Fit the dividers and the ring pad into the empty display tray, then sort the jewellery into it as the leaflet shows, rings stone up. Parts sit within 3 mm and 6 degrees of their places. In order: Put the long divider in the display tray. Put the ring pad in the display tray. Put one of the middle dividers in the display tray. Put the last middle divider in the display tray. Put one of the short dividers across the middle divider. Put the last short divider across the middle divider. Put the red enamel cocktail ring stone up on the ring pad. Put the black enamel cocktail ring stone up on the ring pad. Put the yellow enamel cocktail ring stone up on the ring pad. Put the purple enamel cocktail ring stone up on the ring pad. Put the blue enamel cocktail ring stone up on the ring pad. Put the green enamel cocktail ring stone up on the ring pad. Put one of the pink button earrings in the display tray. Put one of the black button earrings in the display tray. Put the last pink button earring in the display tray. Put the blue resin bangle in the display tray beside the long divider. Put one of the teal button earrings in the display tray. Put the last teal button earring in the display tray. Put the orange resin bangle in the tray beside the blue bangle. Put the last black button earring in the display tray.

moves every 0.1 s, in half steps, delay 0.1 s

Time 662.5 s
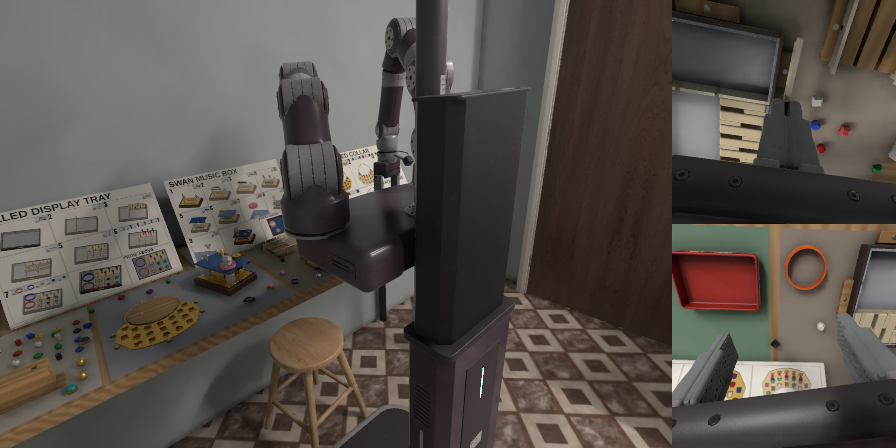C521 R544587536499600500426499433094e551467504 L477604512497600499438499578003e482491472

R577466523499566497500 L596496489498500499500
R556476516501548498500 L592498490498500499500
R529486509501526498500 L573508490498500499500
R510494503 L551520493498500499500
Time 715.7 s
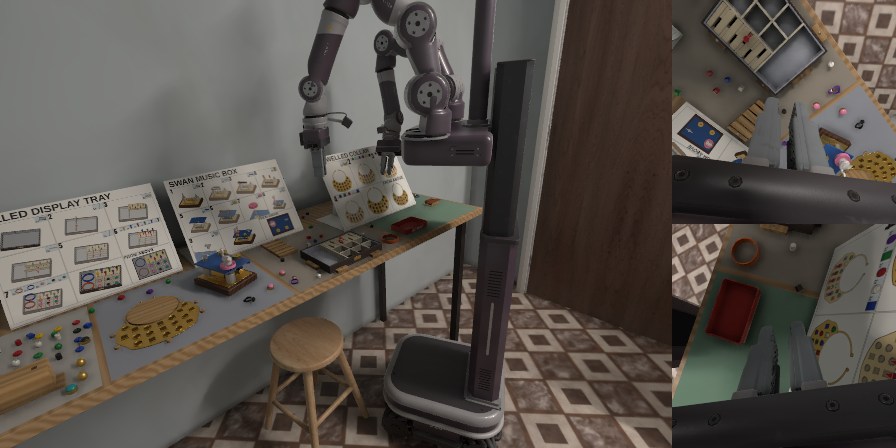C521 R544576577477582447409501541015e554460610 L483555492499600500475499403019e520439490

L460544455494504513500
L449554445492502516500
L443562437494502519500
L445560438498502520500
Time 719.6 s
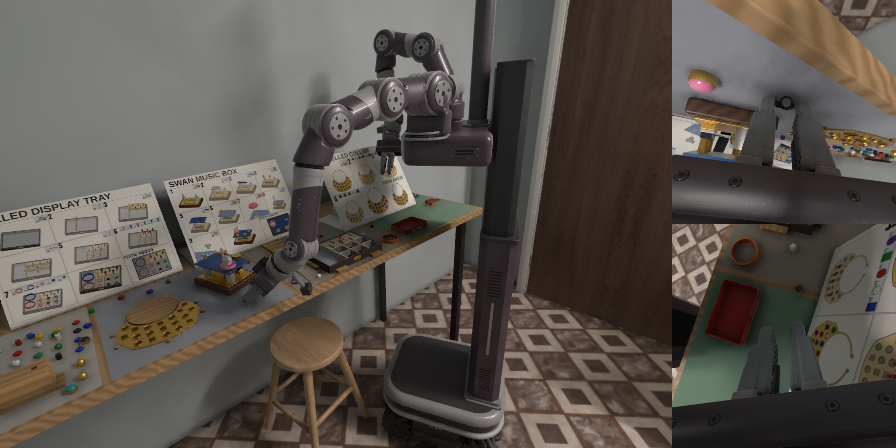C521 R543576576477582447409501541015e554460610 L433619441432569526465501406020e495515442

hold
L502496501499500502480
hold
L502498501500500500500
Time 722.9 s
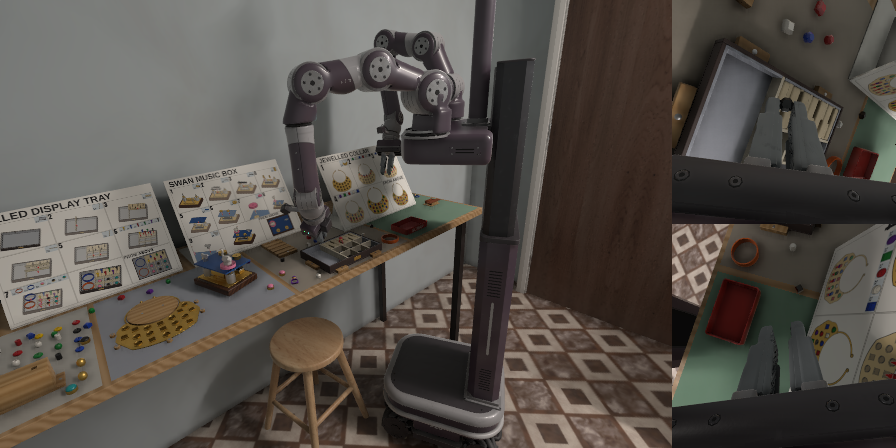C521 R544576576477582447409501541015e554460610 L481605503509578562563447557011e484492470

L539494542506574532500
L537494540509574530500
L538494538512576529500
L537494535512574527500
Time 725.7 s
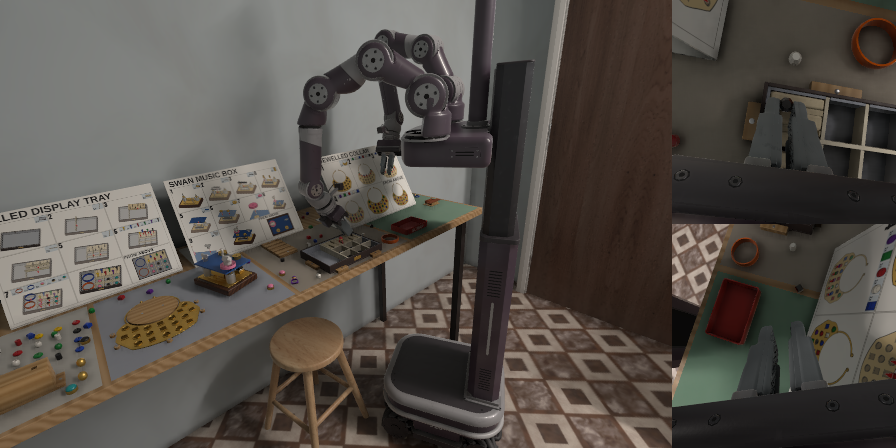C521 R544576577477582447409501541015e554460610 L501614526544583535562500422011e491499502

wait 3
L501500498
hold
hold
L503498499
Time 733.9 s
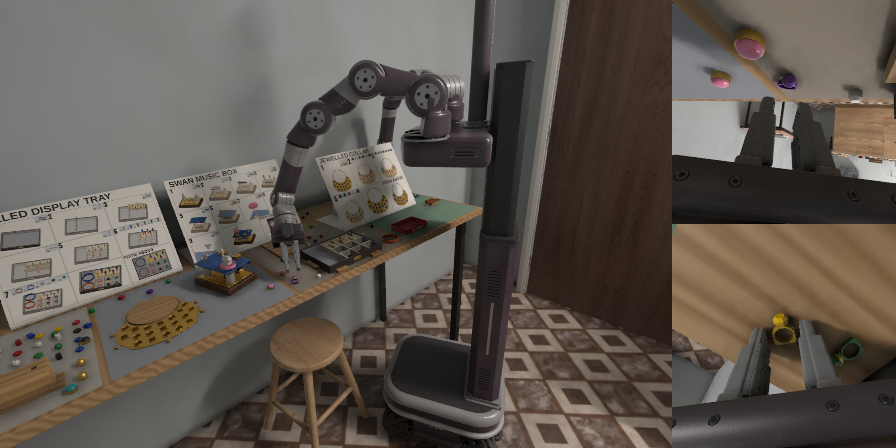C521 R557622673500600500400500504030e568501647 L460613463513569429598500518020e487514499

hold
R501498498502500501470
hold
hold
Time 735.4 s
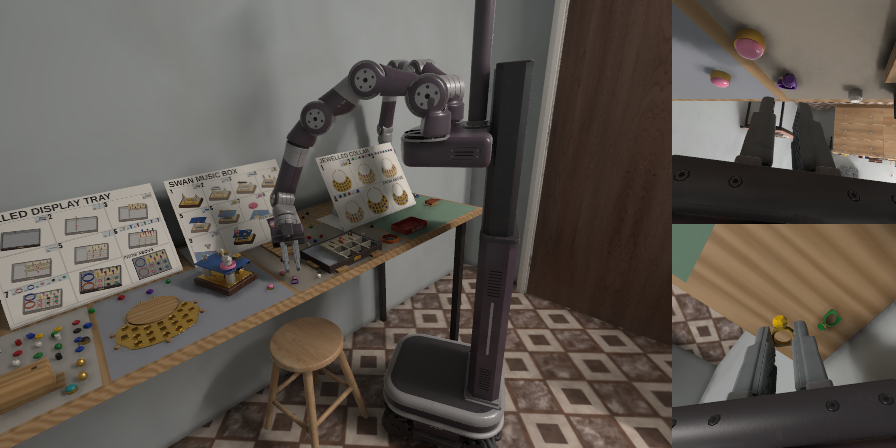C521 R557598673500600502400500502020e570476641 L460613463513569429598500518020e487514499

R506386496498482499500
R506388494498476499500
R509390492498468499500
R512402489498456499500
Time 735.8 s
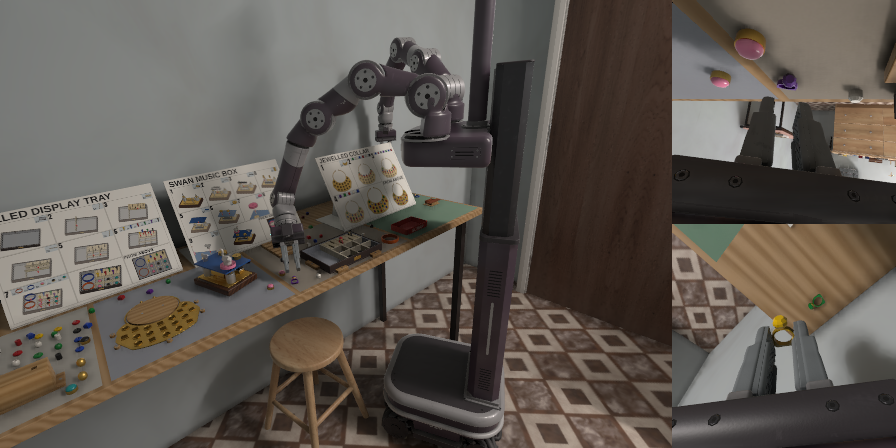C521 R558574673499600502401500487020e574458632 L460613463513569429598500518020e487514499

R515424486499444497500
R515476486499436497500
R514526488499434497500
R513572492500442500500
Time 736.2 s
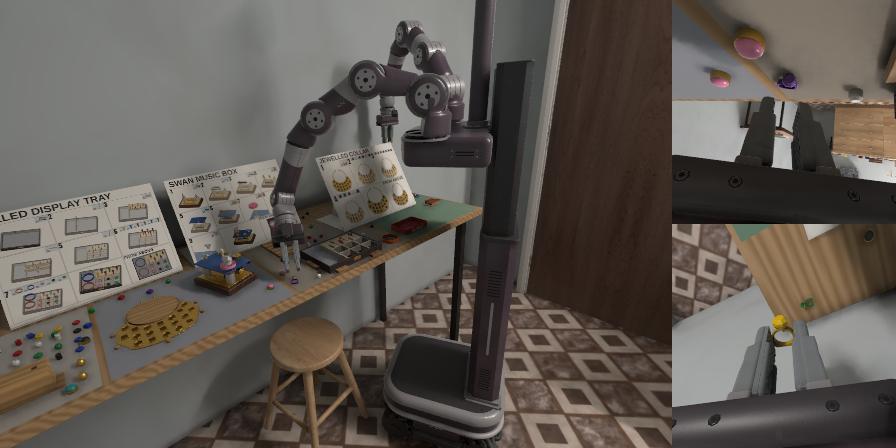C521 R560564670500600501415500447020e576453629 L460613463513569429598500518020e487514499

R512596496502456501500
R510606495502468501500
R508608496502476501500
R506608496502482501500
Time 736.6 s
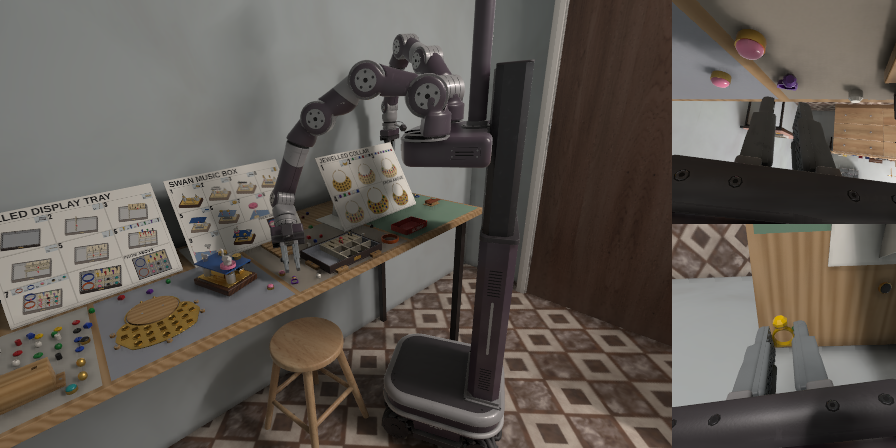C521 R562584669499600500435500424020e574468638 L460613463513569429598500518020e487514499

R503608497502488501500
R503606499
R502602501
R501588498
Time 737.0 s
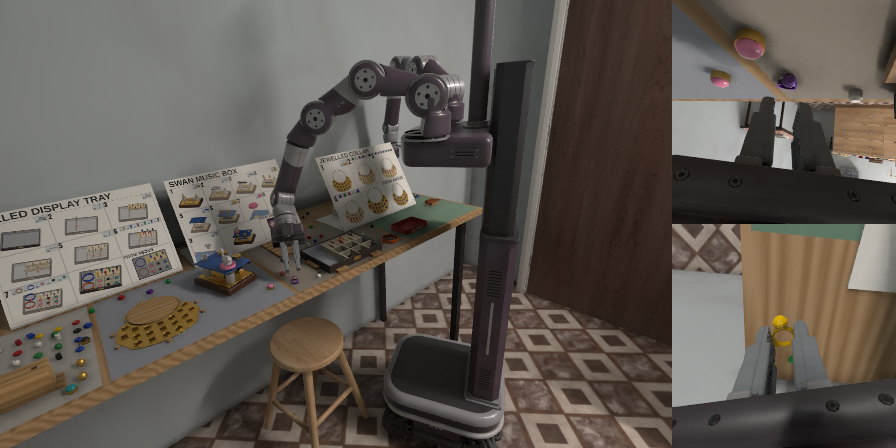C521 R563608669499600500441500419020e572488645 L460613463513569429598500518020e487514499

R501566498
R501544498
R501524498
R501508498
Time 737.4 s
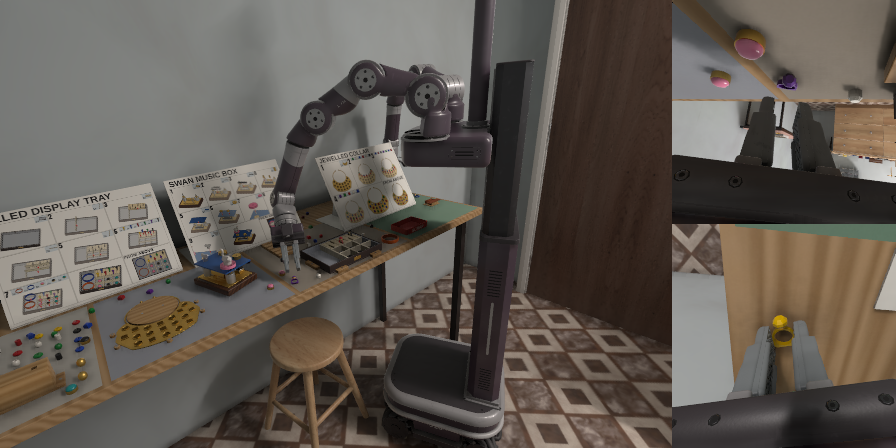C521 R563621669499600501441500419020e571498647 L460613463513569429598500518020e487514499

hold
hold
R503498499500500500510
R503498499500500500508
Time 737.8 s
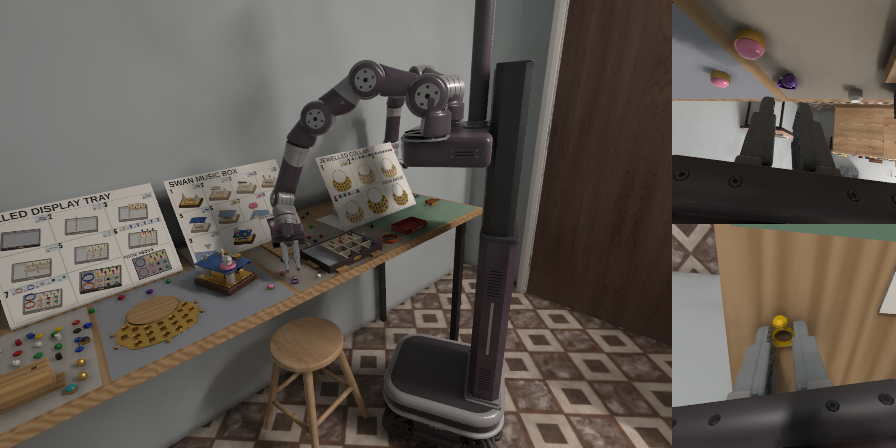C521 R563622669499600501441500419025e571498647 L460613463513569429598500518020e487514499

hold
hold
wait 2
R501484498
R501470498502500501500
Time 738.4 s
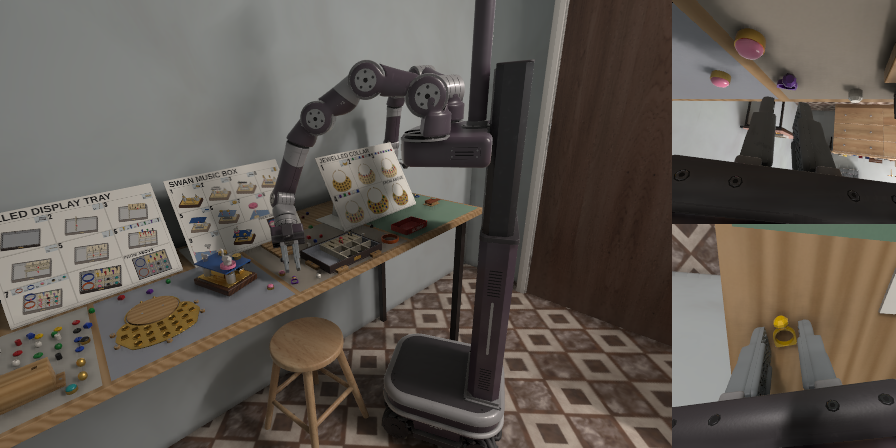C521 R563622669499600501441500419028e571497647 L460613463513569429598500518020e487514499

R503456497508496501500
R503452497511492504500
R503466497515490507500
R504482499515492507500
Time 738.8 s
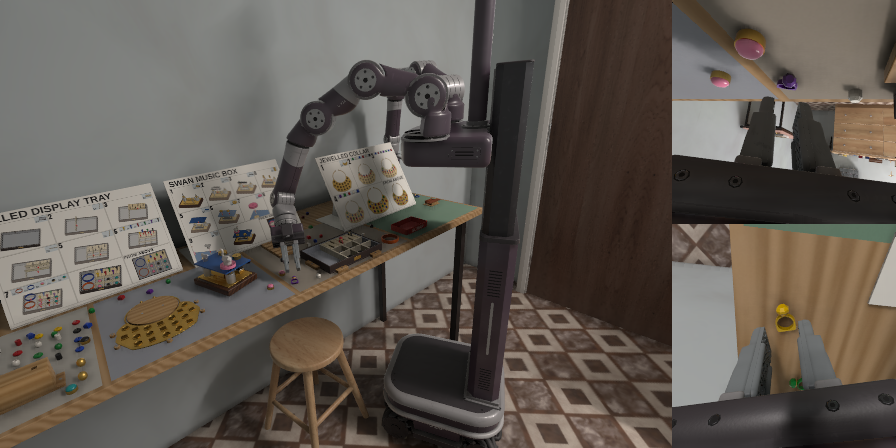C521 R563613669497600507444504417028e572488645 L460613463513569429598500518020e487514499

R506492500514492509500
R506494500513492511500
R508492496514492515492
R506494494511494518500
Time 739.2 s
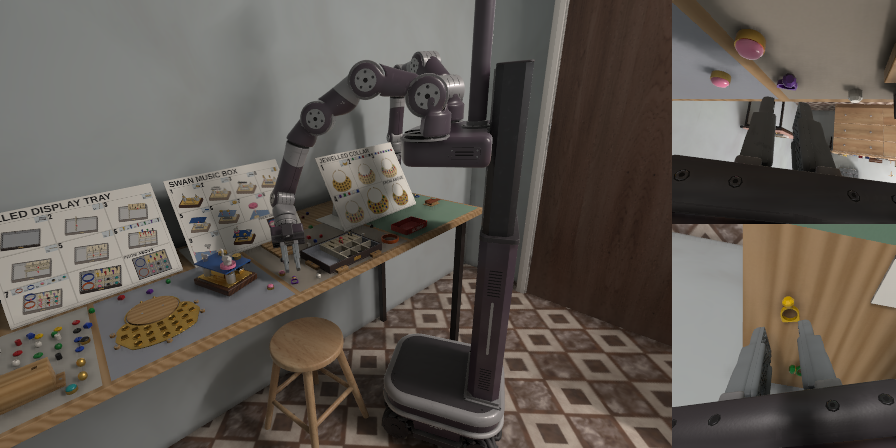C521 R564611669493598519448513415028e576487641 L460613463513569429598500518020e487514499

R500496494509496518500
R501496496511496516500
R502496494511496516500
R502494494511498518500
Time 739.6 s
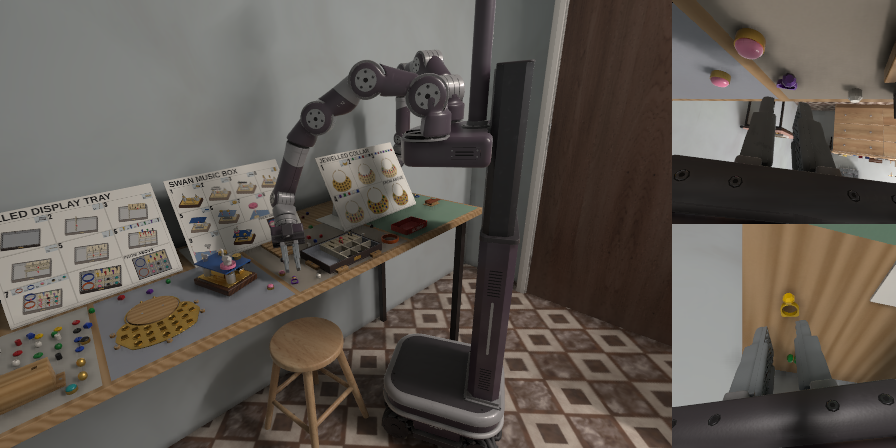C521 R564611668479594526450512414020e580488642 L460613463513569429598500518020e487514499

R502494494510500522500
R503494497509502524500
R504494499511502525500
R503492497513504532500
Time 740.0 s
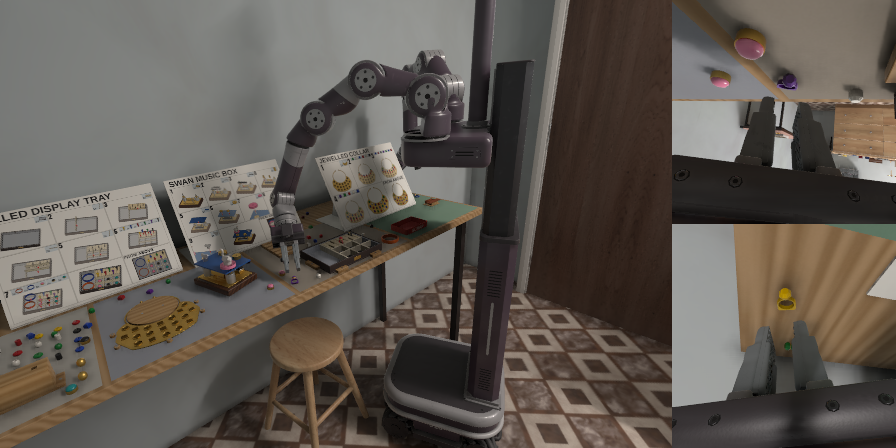C521 R564610668464588533447510416020e587490644 L460613463513569429598500518020e487514499

R504492495512506540500
R504500495510508539500
R503510499509506530500
R503520499506502519500
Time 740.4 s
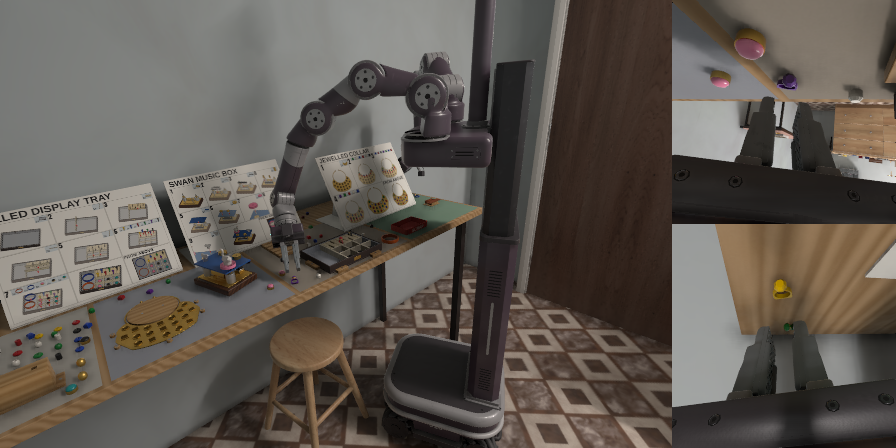C521 R564609667445573541442503419020e597499645 L460613463513569429598500518020e487514499

R503524499
R501516496
R501506496500502500500
hold
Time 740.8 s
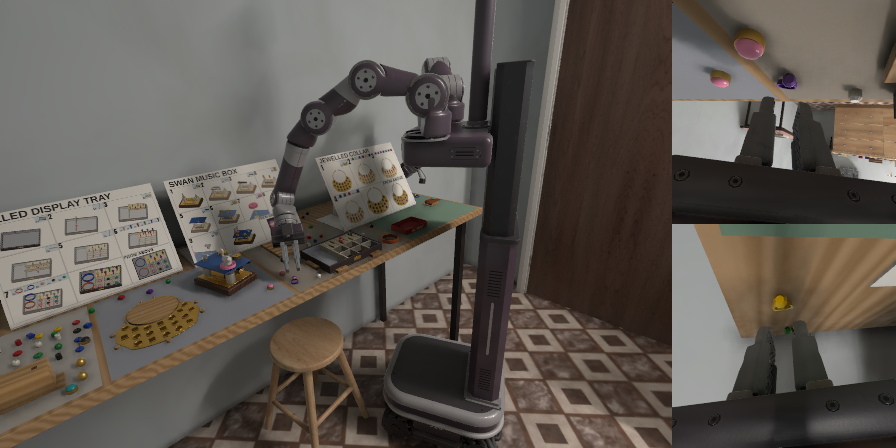C521 R565614668442569543441501419020e599505645 L460613463513569429598500518020e487514499

hold
R500502500500498500500
R498510499
R498518499500498500500
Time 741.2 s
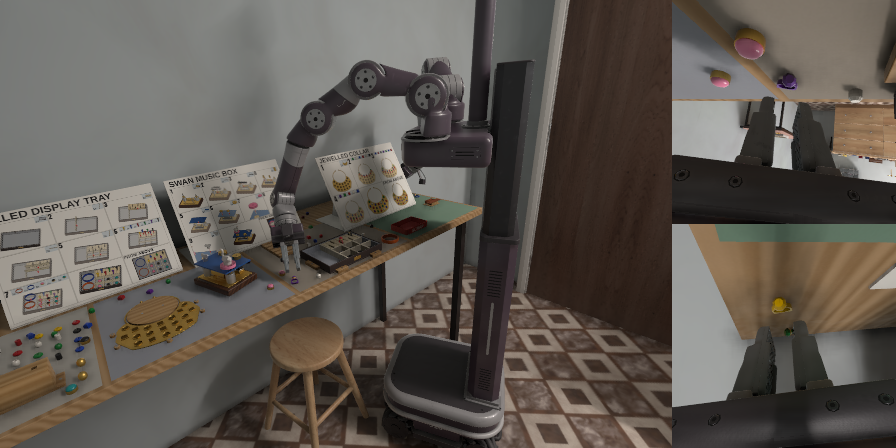C521 R564614668441569543441501419020e599506645 L460613463513569429598500518020e487514499

R500522500
R501520498
R501514498500500500500
R503506499
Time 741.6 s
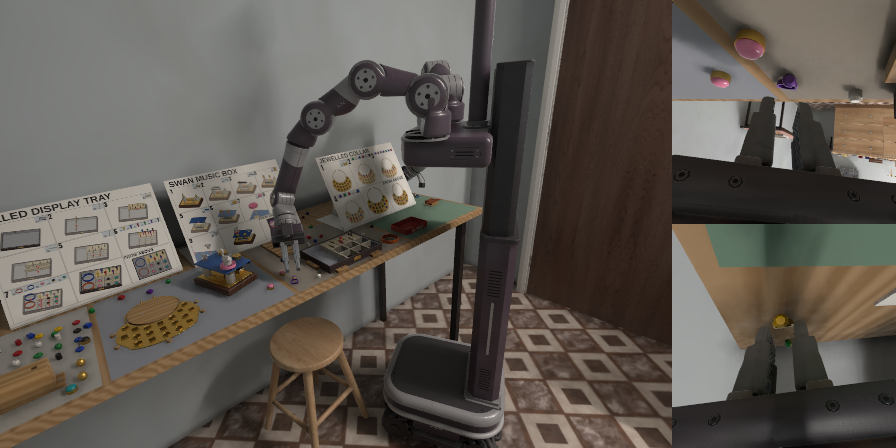C521 R564619668441569542442500419020e599510646 L460613463513569429598500518020e487514499

R503500499
hold
R501498498500500500480
hold
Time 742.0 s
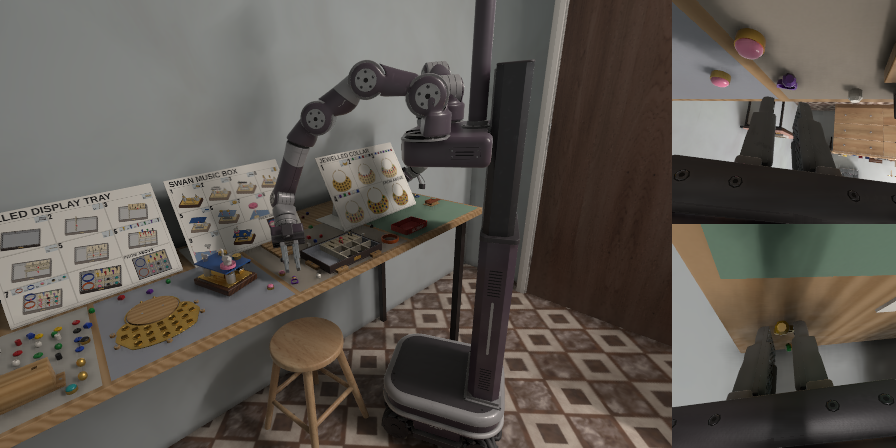C521 R564620668441569542442500419020e599511646 L460613463513569429598500518020e487514499

hold
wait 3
L501504498
L501512498
L501518498
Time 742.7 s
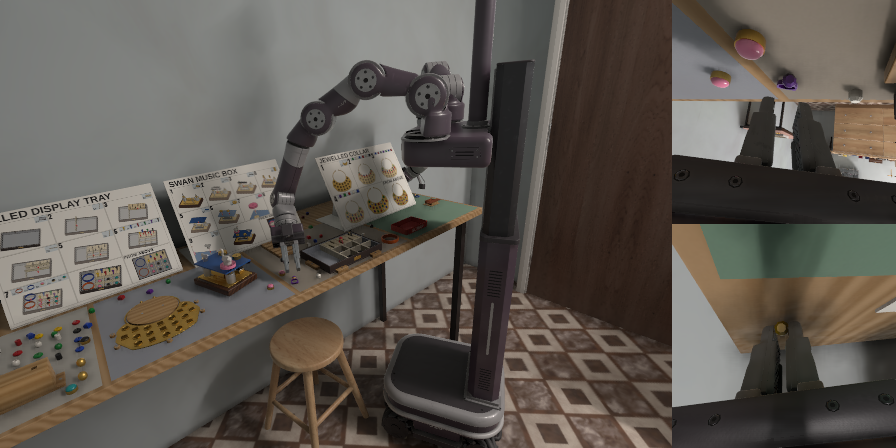C521 R564620668441569542442500419011e599511646 L460614463513569429598500518020e487516499

L503522499
L503518499
L500514500
hold
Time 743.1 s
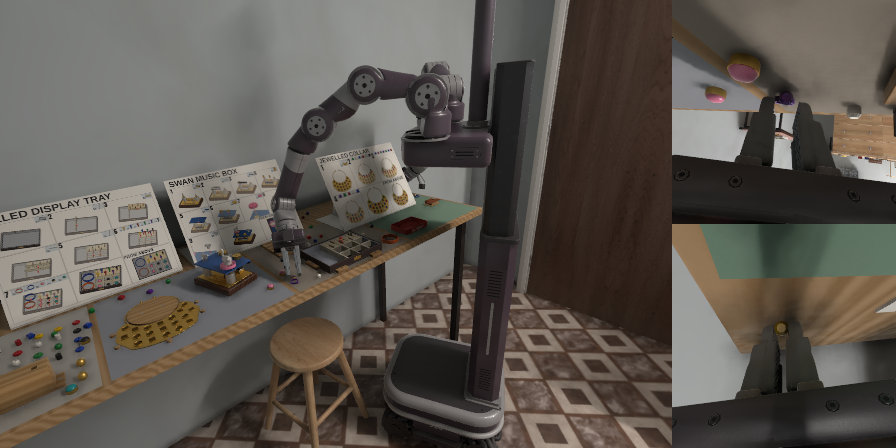C521 R564620668441569542442500419011e599511646 L460618463513569429598500519020e488520499

L501502498
L501500498500498500500
L503500499500498500480
hold
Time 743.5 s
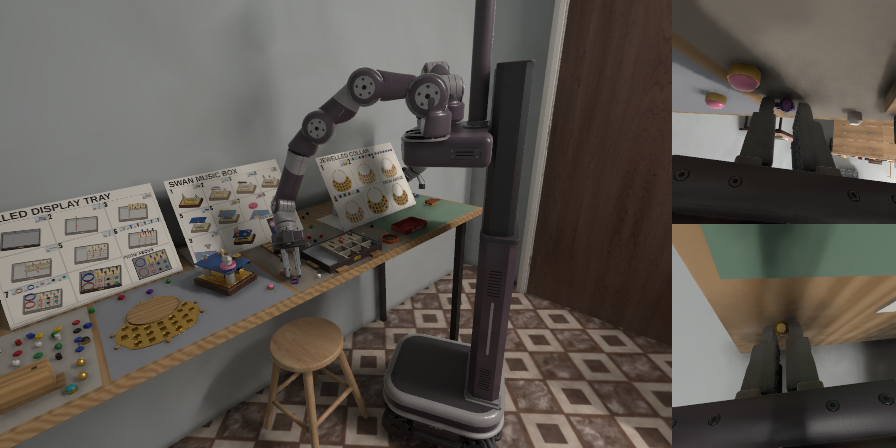C521 R564620668441569542442500419011e599511646 L460619463514569429598500519018e488521499

L501498498
hold
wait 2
R501480498 L503480499500502500500
R501464498 L505458504503508499500
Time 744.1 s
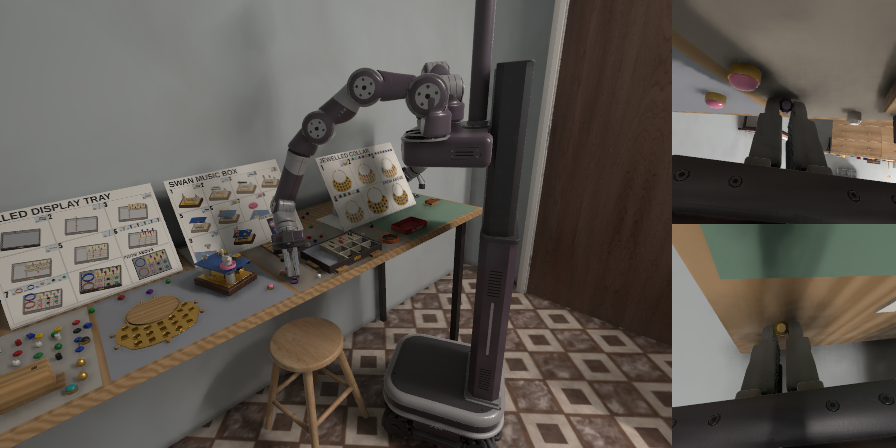C521 R564619668441569542442500419011e599509646 L460618463514569429598500519011e488519499

R501458498 L512448514507518498500
R501462496 L521450526512530496500
R503474499 L527460538521540494500
L533474547528544492500
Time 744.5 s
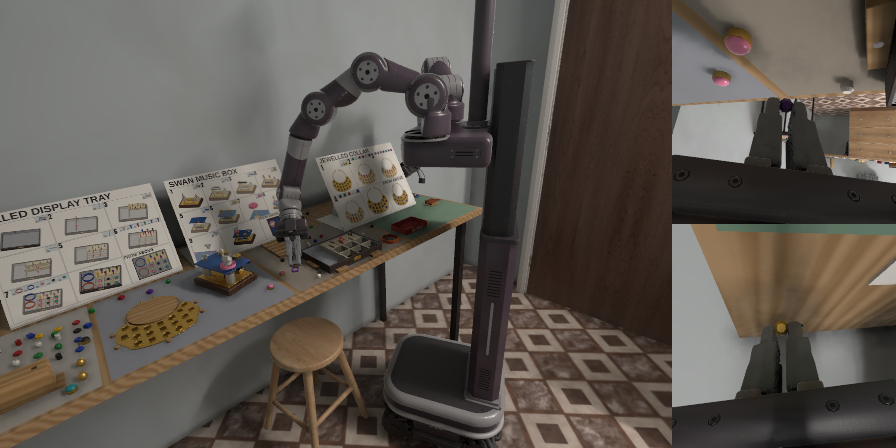C521 R564611668441569542442500419011e599502645 L462608468502574432600498501011e491501502

R501498498 L538482552533542490500
L541486555539538490500
L543490556544534489500
L543492554544528487500
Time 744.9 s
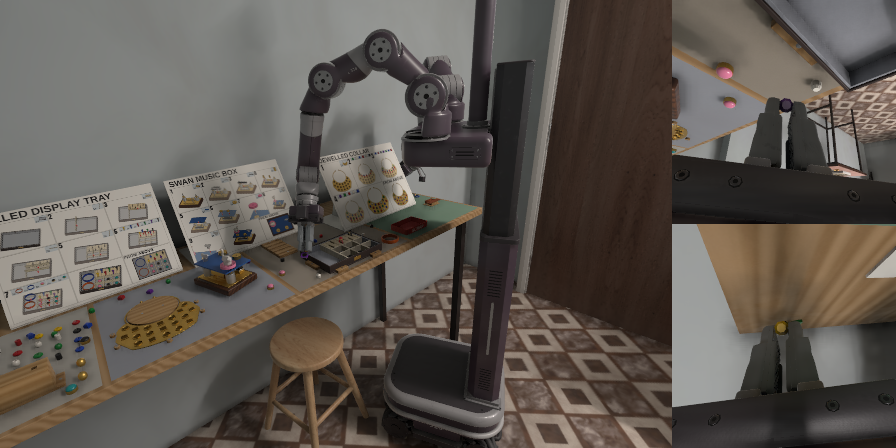C521 R564611668441569542442500419011e599502645 L470604480489588454595496469011e498486502

L543494554545522485500
L543496556545520483500
L543496556546518481500
L541496554547516480500
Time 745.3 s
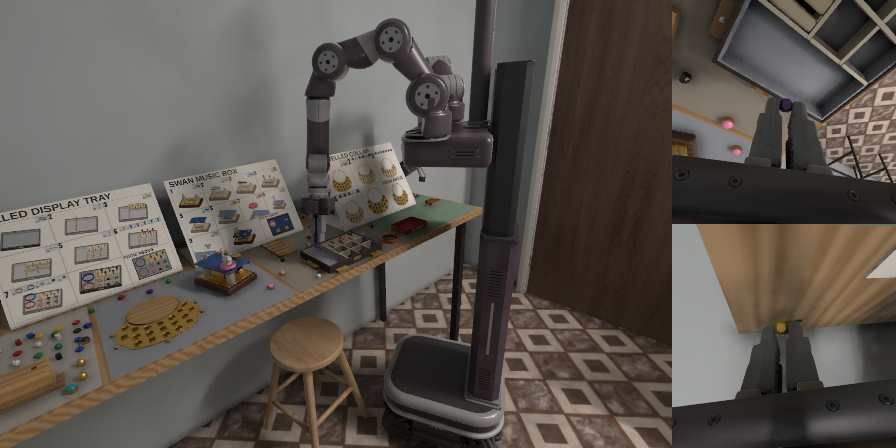C521 R564611668441569542442500419011e599502645 L479603493493599486588499452011e496478498

L538496550543516478500
L539498549539516477500
L545502549540518475500
L551502550538520473500
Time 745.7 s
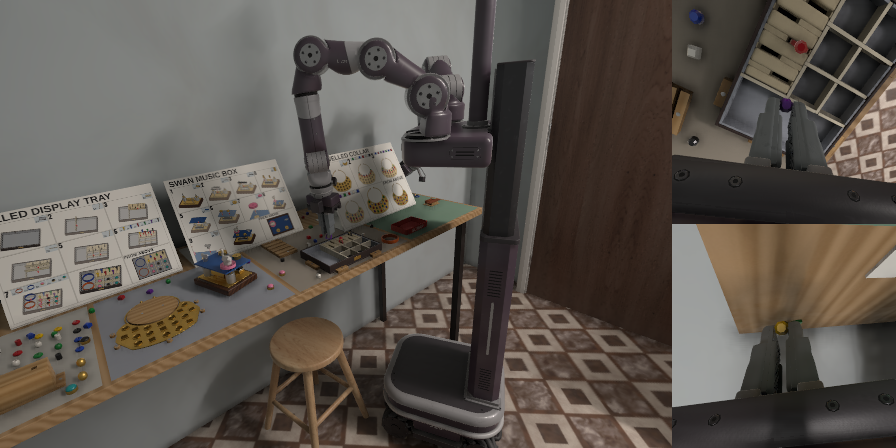C521 R564611668441569542442500419011e599502645 L487602504510598515581501442011e484477494

L551500548535524469500
L550502546531528468500
L543512537526528473500
L531522527520522479500
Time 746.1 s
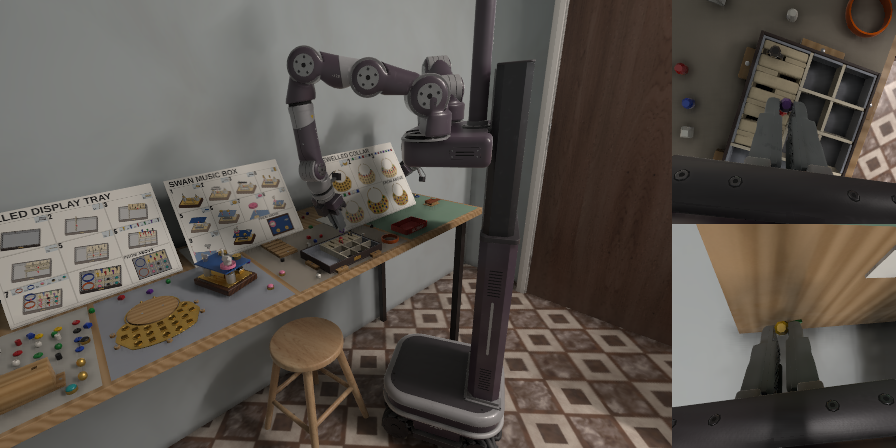C521 R564611668441569542442500419011e599502645 L498603514535588533569500428011e481485495

L518528514511514487500
L510528503506506496500
L504518499
hold
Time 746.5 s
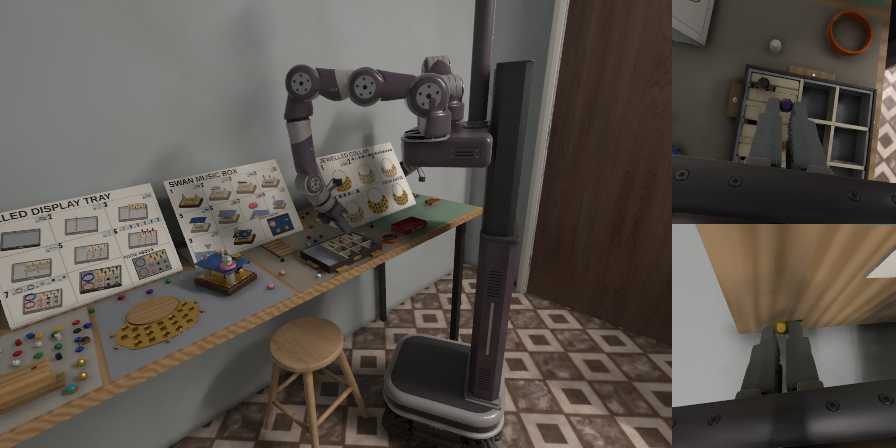C521 R564611668441569542442500419011e599502645 L501609517545582536562500422011e480493496

L501500498
hold
hold
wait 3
L499498497
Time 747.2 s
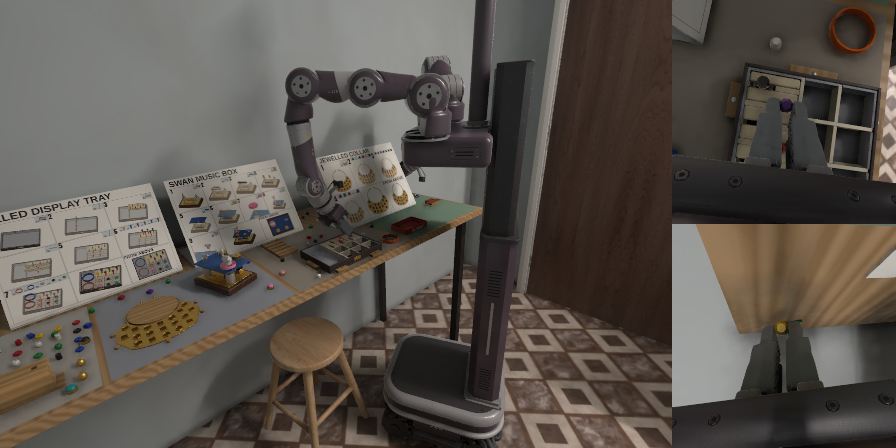C521 R564611668441569542442500419011e599502645 L501609517544582536562500422011e480493496

hold
hold
L505506497
L508512496499500502500
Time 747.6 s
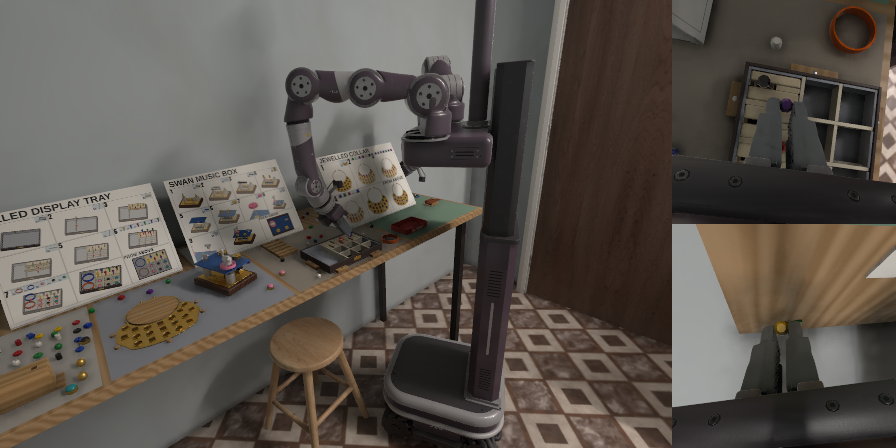C521 R564611668441569542442500419011e599502645 L501610517544582536562500422011e480494496

L505512497
L503508499
L501506498
L501506498
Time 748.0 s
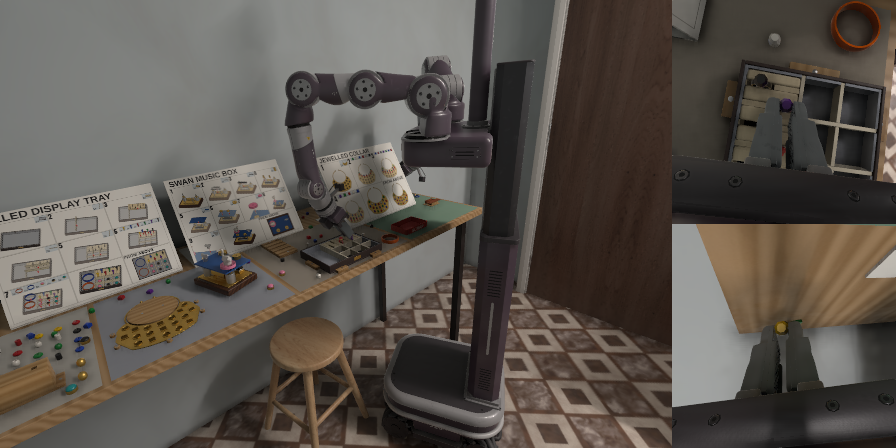C521 R564611668441569542442500419011e599502645 L502612517544583536562501422011e480496496

L501506498
L501504498
L501504498
L501506498
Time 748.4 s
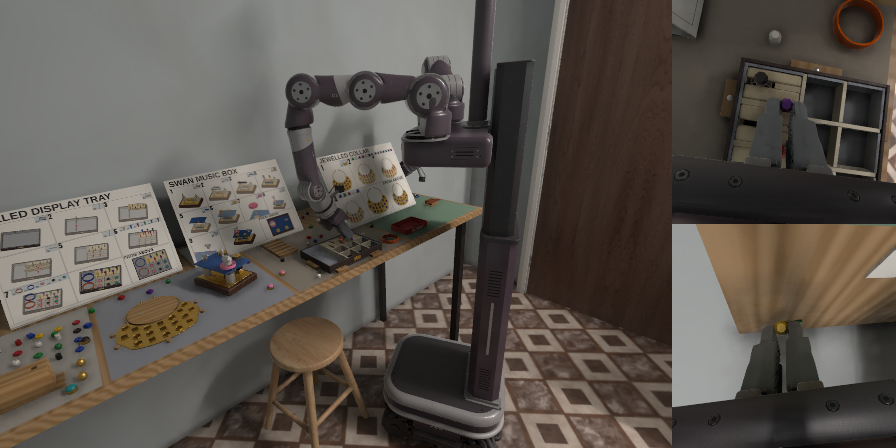C521 R564611668441569542442500419011e599502645 L501613517544583536562501422011e479497496

hold
hold
hold
L503500497500500500510
L503500499500500500504
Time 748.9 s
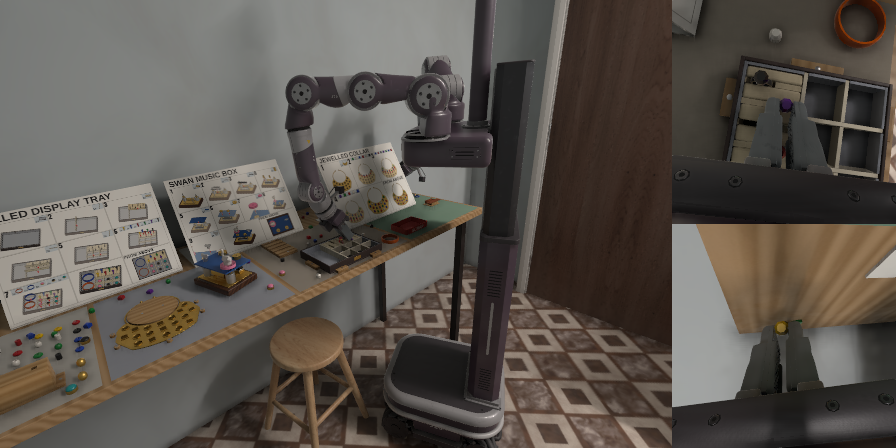C521 R564611668441569542442500419011e599502645 L501614517544583536562501422019e479498496

L501498498
L501498498
hold
hold
R501486498 L501492498
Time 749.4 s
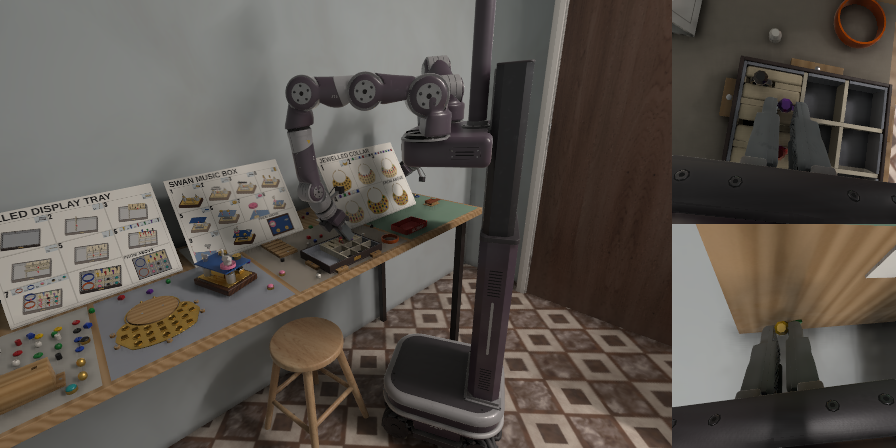C521 R564611668441569542442500419011e599502645 L502614517544583536562501422015e479498496

R501472498 L501484498
R501458498 L501470498
R501452498 L501462496
R501456498 L503460497
